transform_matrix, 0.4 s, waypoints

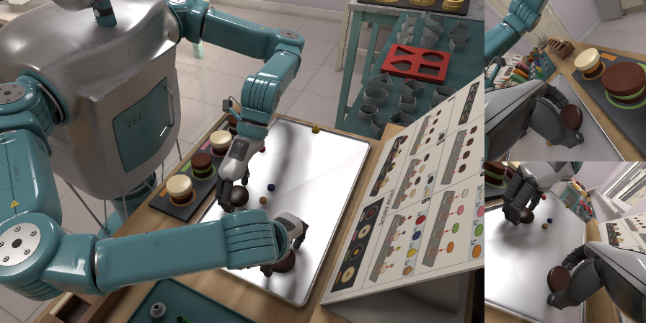R 611 -167 819, 0 0 -100, 18 98 0, 63, tips 15 8 125, 21 85 126, 4 86 125. L 461 -69 818, 0 -1 -100, 0 100 -1, 64, tips 15 -7 125, 21 -86 126, 4 -86 125. Base. Camera 740 -489 1403, -37 61 -70, 88 47 -6
right matrix: -0.984 0.178 0.004 0.611 0.178 0.984 0.000 -0.167 -0.004 0.001 -1.000 0.819; gripper: 0.063; thumb: 0.015 0.008 0.125; index: 0.021 0.085 0.126; middle: 0.004 0.086 0.125
left matrix: -1.000 0.004 0.005 0.461 0.004 1.000 -0.005 -0.069 -0.005 -0.005 -1.000 0.818; gripper: 0.064; thumb: 0.015 -0.007 0.125; index: 0.021 -0.086 0.126; middle: 0.004 -0.086 0.125
base: 0.000 0.000 0.000

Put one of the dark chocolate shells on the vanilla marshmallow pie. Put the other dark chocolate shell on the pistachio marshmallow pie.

right matrix: -0.986 0.169 0.004 0.611 0.169 0.986 -0.001 -0.168 -0.004 0.000 -1.000 0.819; gripper: 0.036; thumb: 0.015 0.018 0.124; index: 0.021 0.077 0.125; middle: 0.004 0.079 0.124
left matrix: -1.000 -0.005 -0.001 0.461 -0.005 1.000 0.001 -0.069 0.001 0.001 -1.000 0.817; gripper: 0.037; thumb: 0.016 -0.019 0.124; index: 0.021 -0.077 0.125; middle: 0.004 -0.079 0.124
